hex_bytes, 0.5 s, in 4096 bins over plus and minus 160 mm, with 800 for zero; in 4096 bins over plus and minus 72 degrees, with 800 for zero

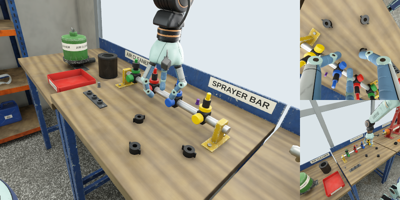R 55 252 493, 0 100 0, -82 0 58, 52, tips 0 -33 146, 29 17 146, -30 17 146. Base. Camera 395, 4 50 87, 100 -8 0

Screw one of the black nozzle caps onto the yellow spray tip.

C3D7F2A9E8058035E8A35800800800800800800800800800800800800
